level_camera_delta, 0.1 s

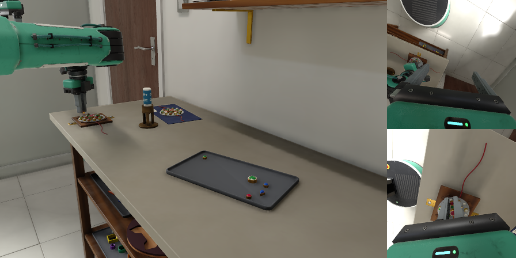R -433 335 1233, 0 100 0, 44 0 90, 11. L -664 62 1260, 0 100 0, -74 0 67, 110. Base. Camera 1174, 0 32 95, 100 0 0

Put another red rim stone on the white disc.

R497504499500500500498 L500500500500500500500 B500500500
